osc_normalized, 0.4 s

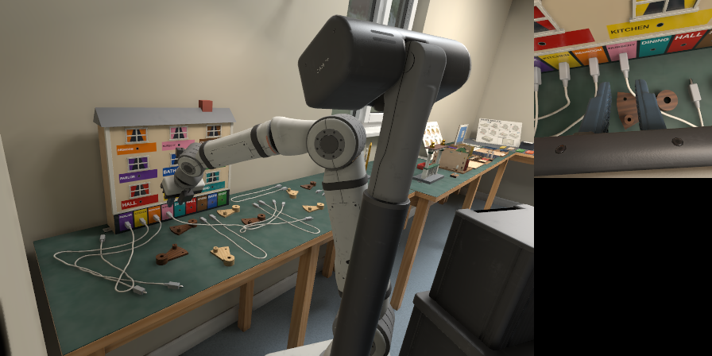R 539 379 860, 59 22 -78, 35 -94 -1, 24. Base. Camera -331 391 1246, 89 -32 -32, -31 -95 9

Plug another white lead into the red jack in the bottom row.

[0.187, -0.436, -0.008, -0.061, 0.200, -0.257, 0.57, 0.000, 0.000, 0.000]
